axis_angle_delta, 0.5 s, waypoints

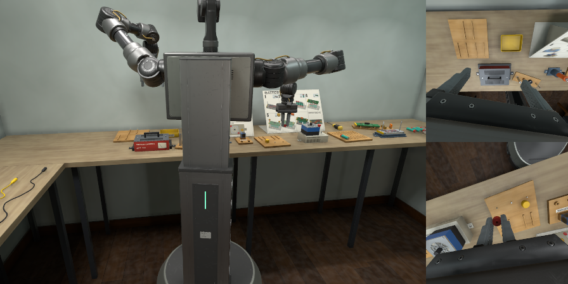R 423 -402 927, 0 0 -100, -17 99 0, 18. L 455 378 1138, 0 0 -100, 0 -100 0, 110. Base. Camera -1122 -106 1356, 94 8 -34, 8 -100 0

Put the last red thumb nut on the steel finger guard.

right position: 7.1 -7.4 4.6; rotation: 0.00 0.01 1.00 20.6; gripper: 0.0
left position: 0.0 0.0 0.0
base: 0.0 0.0 0.0
